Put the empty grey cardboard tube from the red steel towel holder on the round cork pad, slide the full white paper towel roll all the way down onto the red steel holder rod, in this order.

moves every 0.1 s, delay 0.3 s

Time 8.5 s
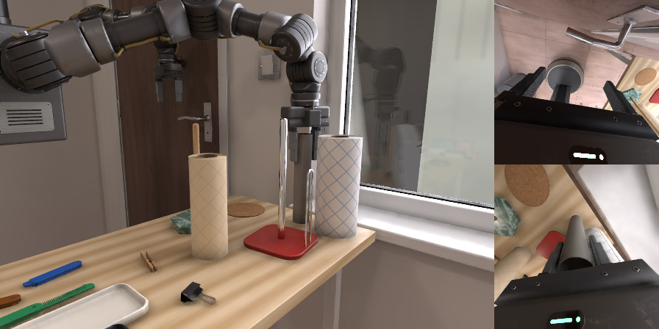C511 R539536443500600500593500537043e479447454 L431500549500600500574500433110e369431553

hold
hold
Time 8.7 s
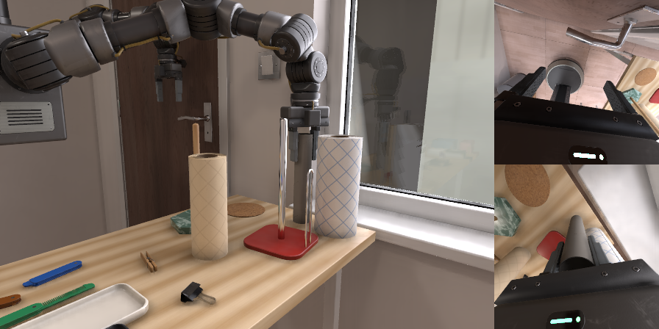C511 R539536443500600500593500537042e479447454 L431500549500600500574500433110e369431553

R499488500
R499476501
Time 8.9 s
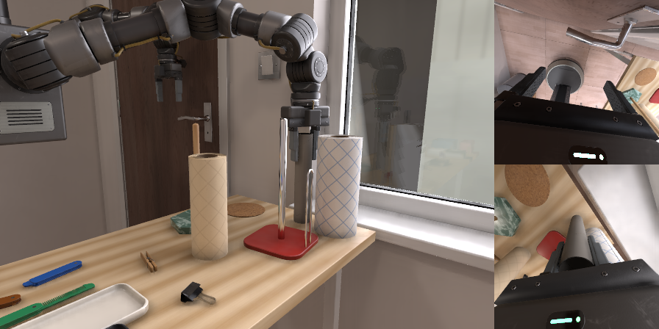C511 R539536443500600500593500537042e479447454 L431500549500600500574500433110e369431553

R496467502500501499500
R492468504500503499500
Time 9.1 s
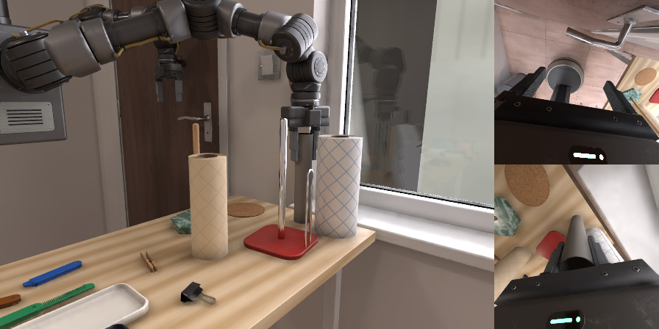C511 R539535443500600500593500537042e478446454 L432500549500600500574500433110e369431553

R483476509500506500500
R474487515500510501500
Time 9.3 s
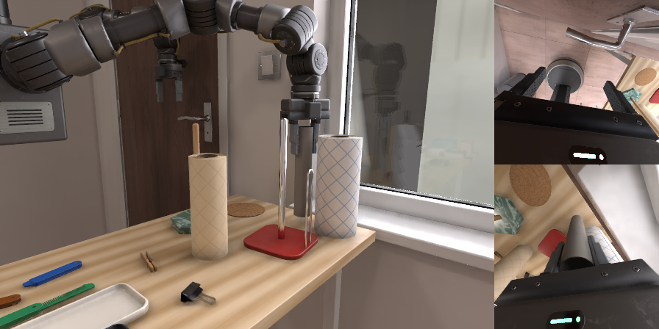C511 R539529444500600500593500537042e477442454 L432500549500600500574500433110e369431553

R465497520500514500500
R459502523500517500500
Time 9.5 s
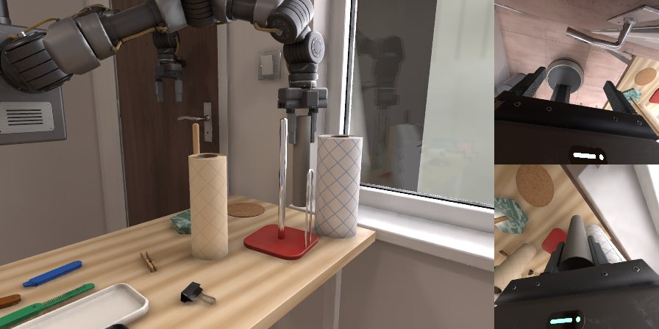C511 R536523445501600501594499533042e474437456 L431500549500600500574500433110e369431552

R455504525500518500500
R455504525500518501500
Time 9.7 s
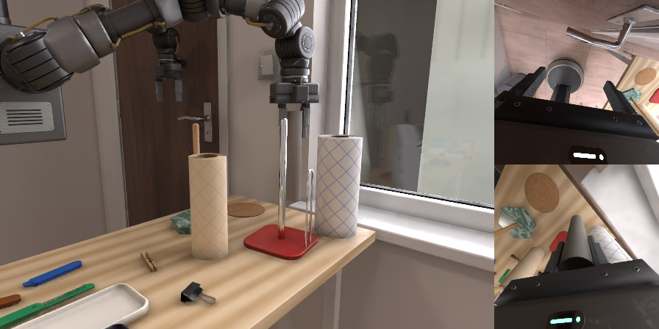C511 R530522449501600501597499525042e469434463 L432500549500600500574500433110e370431552

R457505524500517501500
R460505522500516501500
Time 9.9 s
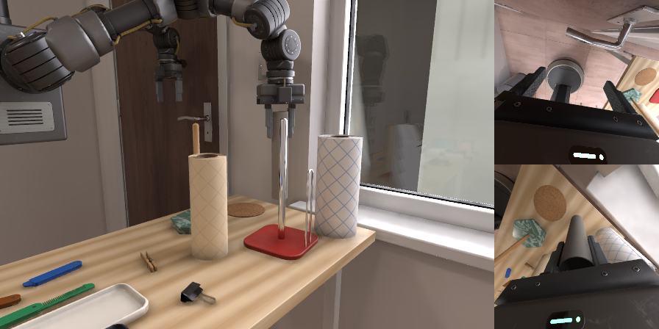C511 R520523454501600501599499512042e463431471 L431500549500600500574500433110e370431552

R468504517500512501500
R477502512500509500500
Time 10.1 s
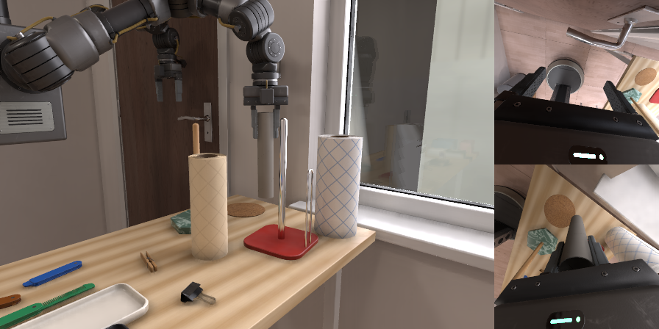C511 R512524459501600501600499500042e456429478 L431500549500600500574500433110e370431552

R488501506
hold
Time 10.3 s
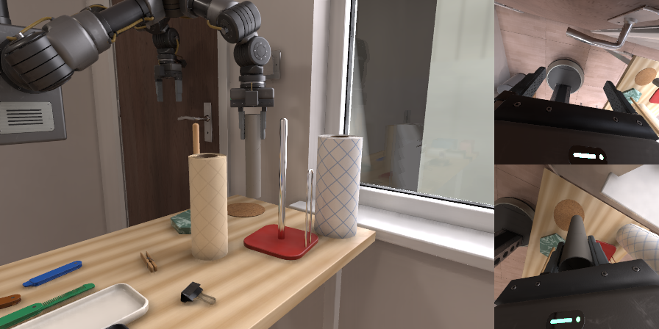C511 R505525463501600501600500490042e451427483 L431500549500600500574500433110e370431552

R500500500500500501500
R500500500 L500500500
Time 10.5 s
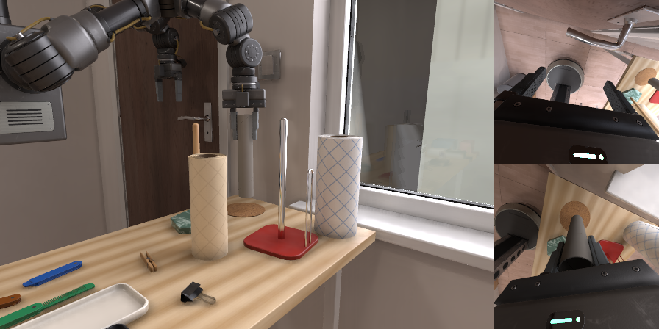C511 R502525464501600501599499486042e449427485 L431500549500600500574500433110e369431552

hold
R499503500
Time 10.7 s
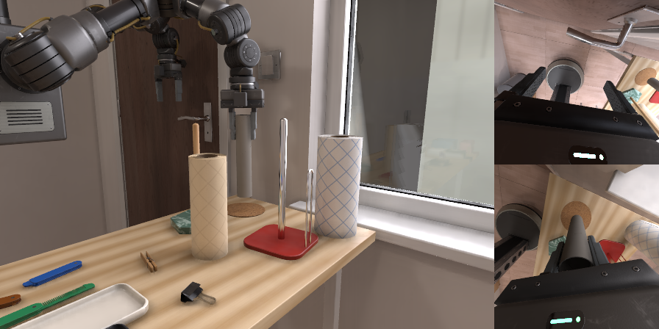C511 R502525464501600501599499486042e449427485 L431500549500600500574500433110e369431553

R499510500
R500516500
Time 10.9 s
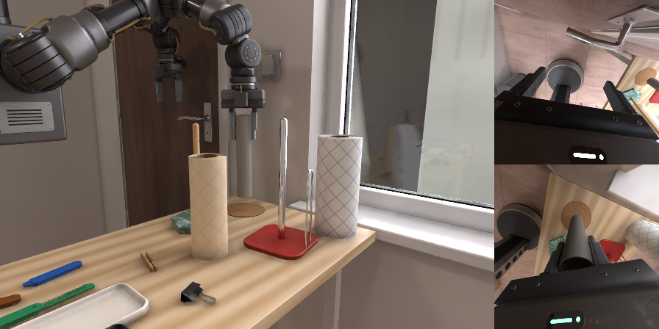C511 R502526464500600501599500486042e449427485 L431500549500600500574500433110e369431553

R500518501
R500517501
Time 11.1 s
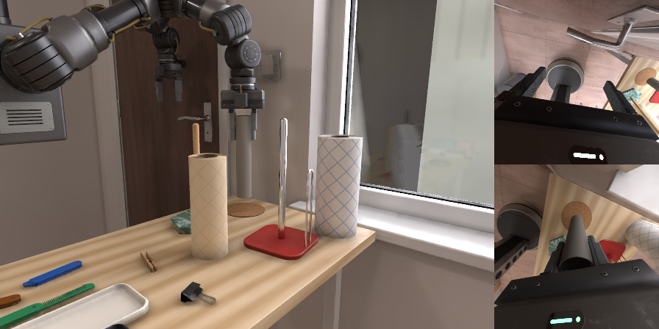C511 R501527464500600500599500486042e449428485 L431500549500600500574500433110e369431553

R499515500
R499511500500501501500
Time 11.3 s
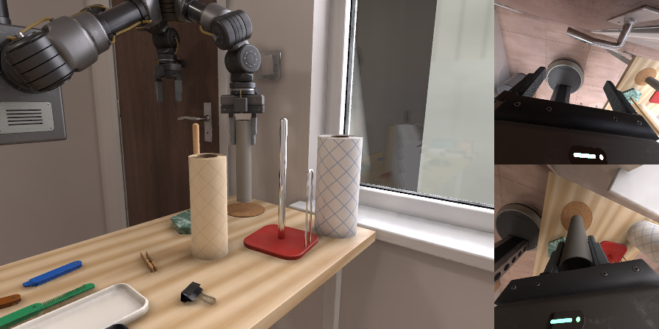C511 R502531464500600500599500486042e451430486 L431500549500600500574500433110e369431553

R499505500
R500501500500500500500
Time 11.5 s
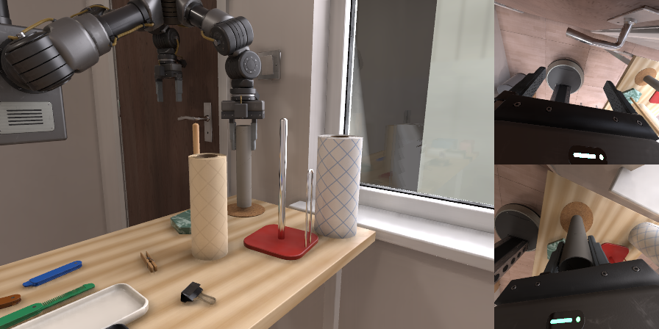C511 R502534464500600500599500486042e452432486 L431500549500600500574500433110e369431553

hold
hold
